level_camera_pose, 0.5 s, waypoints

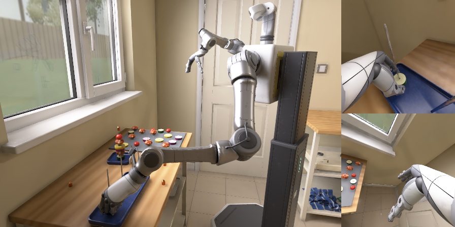R 165 106 1565, 0 100 0, -73 0 69, 104, tips 9 -10 133, 25 112 135, 7 113 135, -11 113 131. L -210 505 644, -32 91 27, 65 0 76, 22, tips 14 -22 134, 17 -73 135, 7 -48 68, -11 -47 60. Base. Camera 536, 0 26 97, 100 1 0
R541527641500600500427500569104t500500500i500500500m500500500r500500500 L447626411468591527565500576022t500500500i500500500m500500500r500500500 B500500500

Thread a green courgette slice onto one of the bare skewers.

L447628411468591527565500576007t498489498i501511497r500501500
